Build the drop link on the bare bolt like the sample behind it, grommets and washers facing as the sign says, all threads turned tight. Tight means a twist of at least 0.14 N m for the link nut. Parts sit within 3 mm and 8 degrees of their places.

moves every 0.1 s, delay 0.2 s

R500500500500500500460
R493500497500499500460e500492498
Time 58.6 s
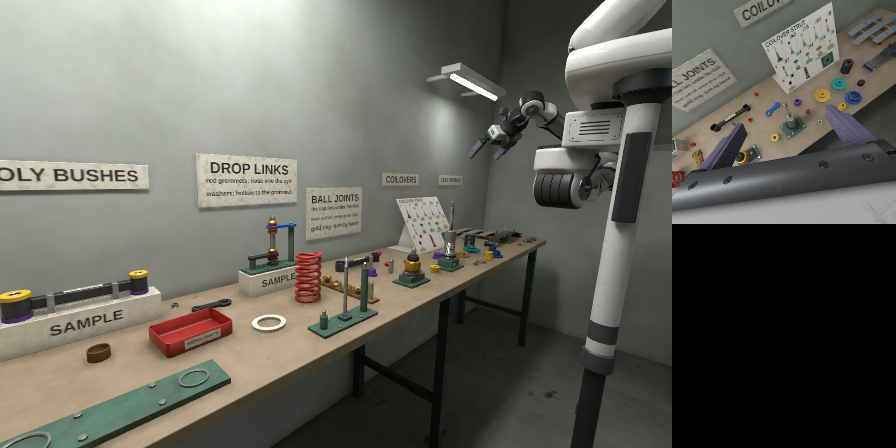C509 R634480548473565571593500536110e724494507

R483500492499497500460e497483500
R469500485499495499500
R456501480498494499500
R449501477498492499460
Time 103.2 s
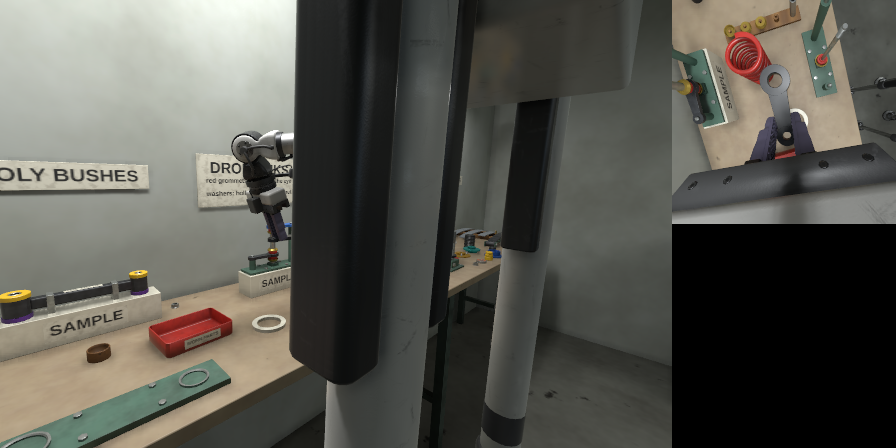C509 R471540443525594524569501427021e548479413

R542509488499498500500
R528510492
R514510496
R505507499
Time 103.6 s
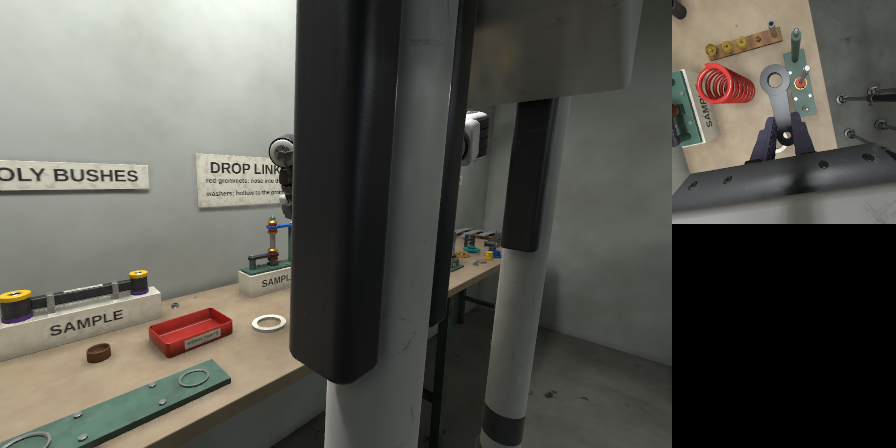C509 R490544439524594524571500429021e565481404

R502504500
hold
hold
hold
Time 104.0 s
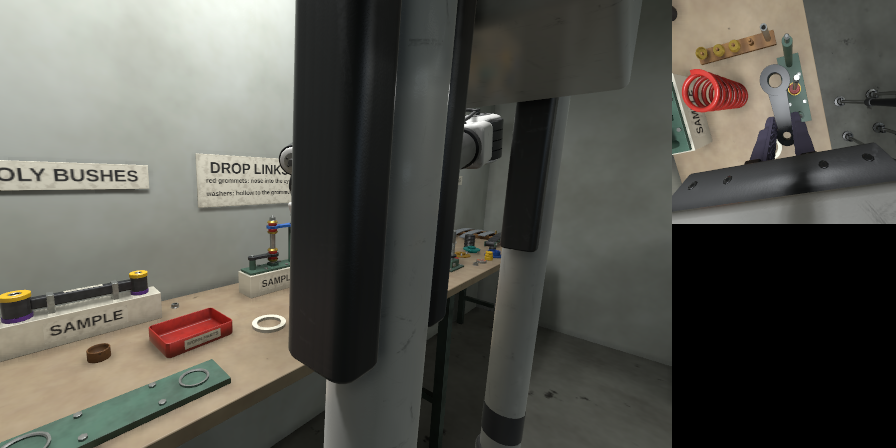C509 R493546439524594524571500429021e566482403

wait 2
R507500493
R512501487
R513502486
R510504490
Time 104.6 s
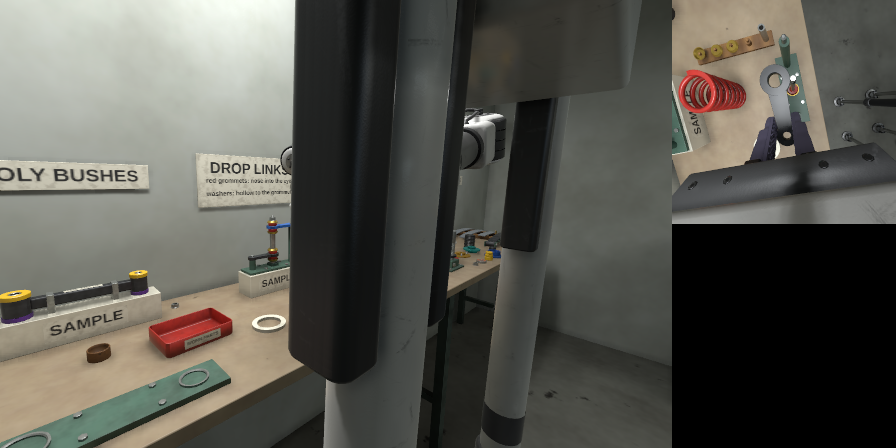C509 R495547436524594524571500429021e569482401

R505509495
R502513498
R500522500
R500532500
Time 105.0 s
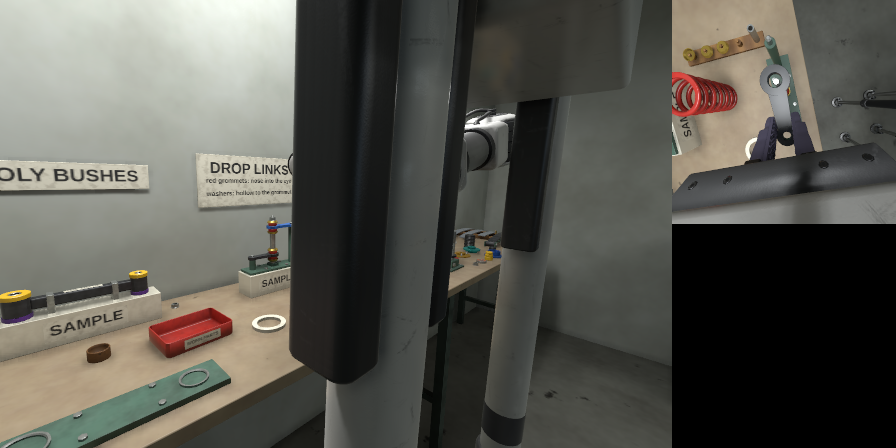C509 R498550434524594524571500429021e571484399

R500542500
R500547500
R500544499
R500536499
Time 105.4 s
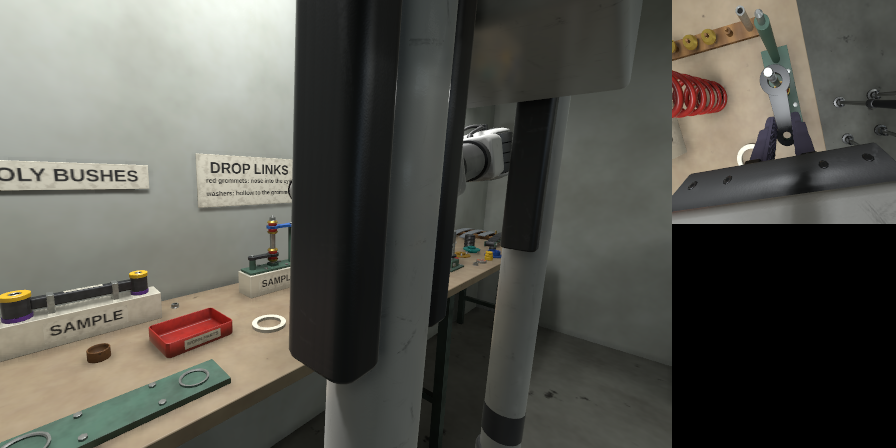C509 R498565434524594524571500429021e571489401

R500525500
R500516500
R500510500
R500509500
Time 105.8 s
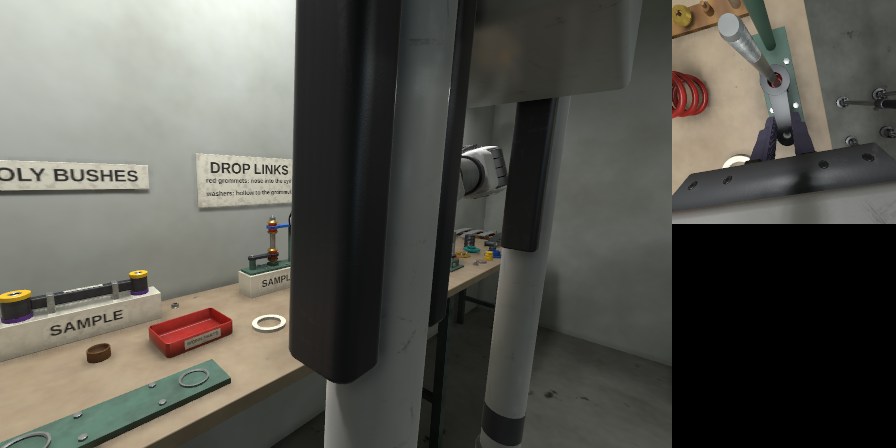C509 R498579434524594524571500429021e569498403

R500508500
R500507500
R500504500
hold
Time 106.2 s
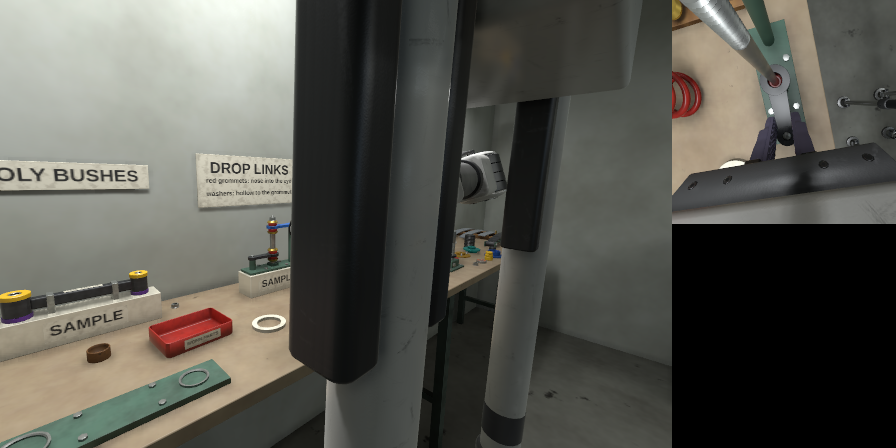C509 R498583434524594524571500429021e569500404

hold
R500500500500500500517
hold
hold
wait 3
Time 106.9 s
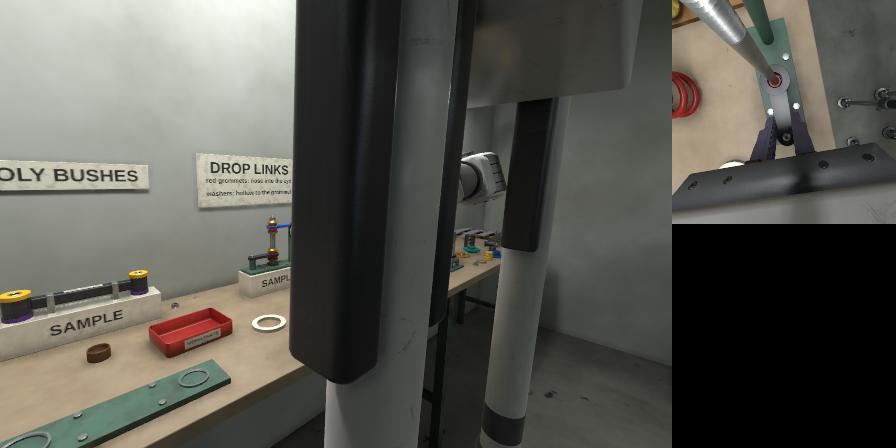C509 R498583434524594524571500429032e569501404

R500496500
R500488500
R501476499
R503465497
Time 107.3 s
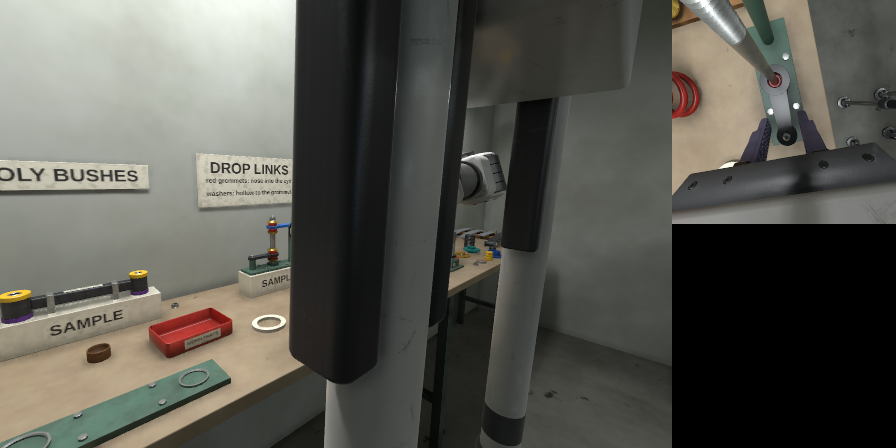C509 R498583434524594524571500429038e569500404

R509462491
R516466483e518482477
R521477478
R523489475
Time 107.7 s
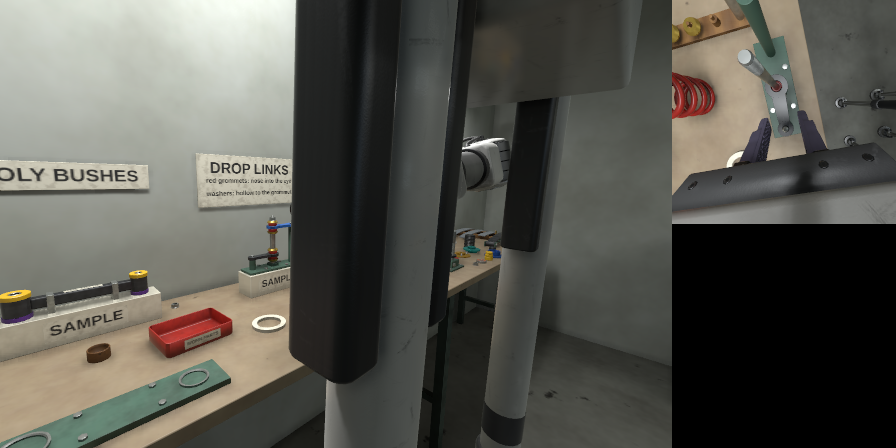C509 R501568431524594524571500429038e574491398

R520498479
R513503486
R506503493
R502502498
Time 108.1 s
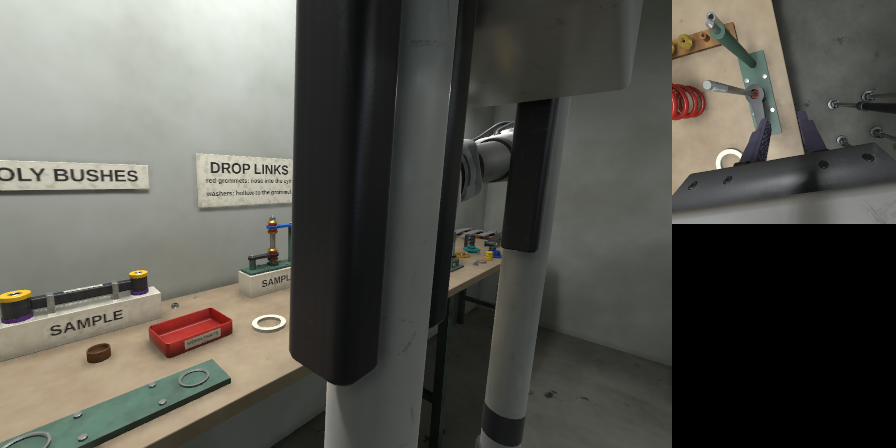C509 R509564423524594524571500429038e581489389

hold
R500500500
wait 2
B500498500
B499495500
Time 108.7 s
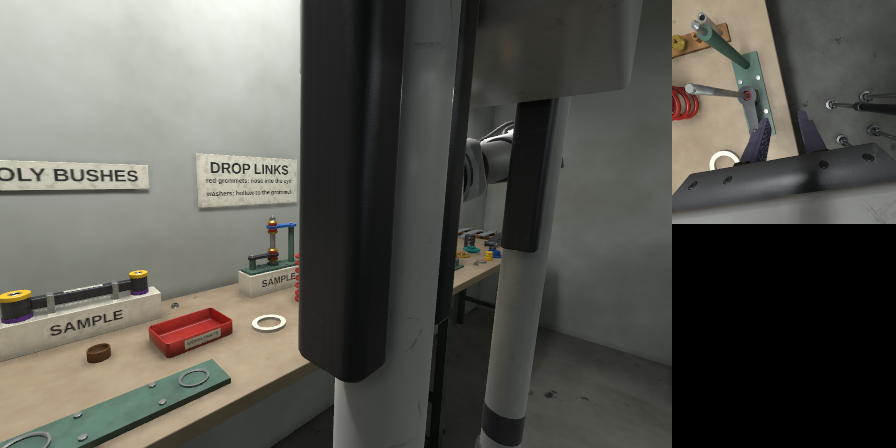C509 R511565421524594524571500429038e582489387

B498492500
B497489500
B497487500
B497484500
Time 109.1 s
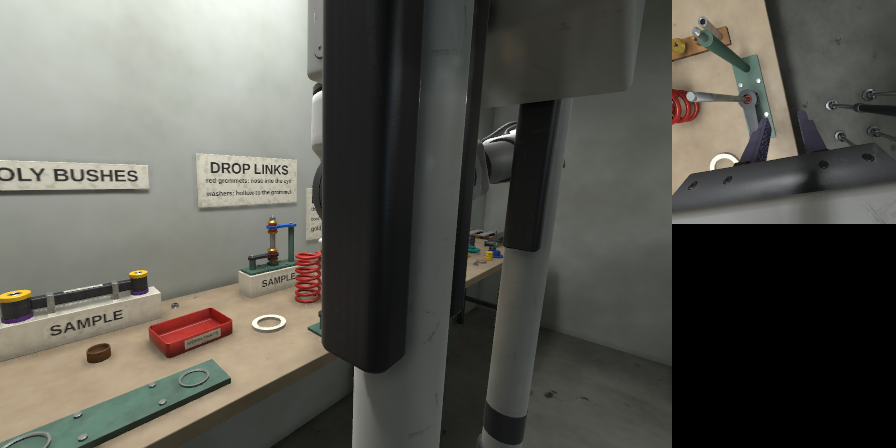C509 R513565423524594524571500429038e585489389

B496482500
B495479500
B495477500
B494475500
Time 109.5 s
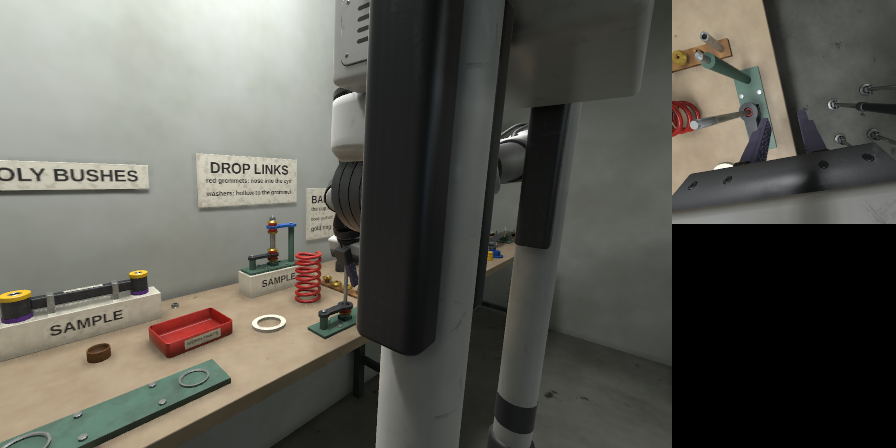C509 R519565428524594524571500429038e591489393

B494473500
B493470500
B493468500
B493466500
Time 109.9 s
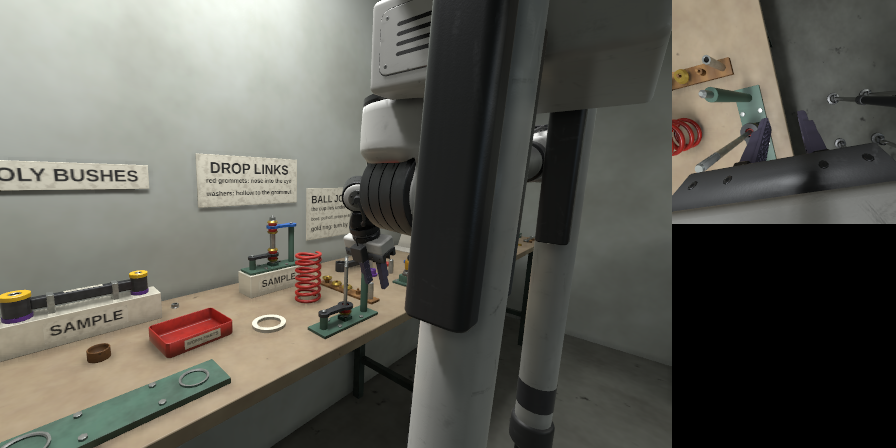C509 R528564433524594524571500429038e598489398

B492465500
B492463500
B491461501
B491460501
